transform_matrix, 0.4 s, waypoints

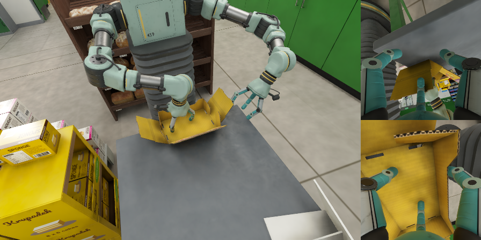R 437 -38 26, -25 -9 -96, -75 65 14, 105, tips 0 -59 147, 52 29 147, -54 31 146. L 518 245 60, 2 -59 -81, 99 10 -5, 85, tips 0 51 146, 44 -25 147, -44 -25 147. Base. Camera 1012 -132 640, -67 13 -73, 29 95 -10
right matrix: -0.611 -0.751 -0.251 0.437 -0.758 0.646 -0.087 -0.038 0.228 0.137 -0.964 0.026; gripper: 0.105; thumb: 0.000 -0.059 0.147; index: 0.052 0.029 0.147; middle: -0.054 0.031 0.146
left matrix: -0.111 0.994 0.022 0.518 0.803 0.103 -0.587 0.245 -0.586 -0.048 -0.809 0.060; gripper: 0.085; thumb: 0.000 0.051 0.146; index: 0.044 -0.025 0.147; middle: -0.044 -0.025 0.147
base: 0.000 0.000 0.000

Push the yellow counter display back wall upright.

right matrix: -0.594 -0.756 -0.273 0.438 -0.764 0.637 -0.101 -0.040 0.251 0.149 -0.957 0.012; gripper: 0.118; thumb: 0.000 -0.069 0.146; index: 0.048 0.020 0.147; middle: -0.069 0.038 0.144
left matrix: 0.004 0.999 -0.054 0.536 0.688 -0.042 -0.725 0.200 -0.726 -0.034 -0.687 0.072; gripper: 0.086; thumb: 0.000 0.050 0.146; index: 0.043 -0.025 0.147; middle: -0.044 -0.026 0.147
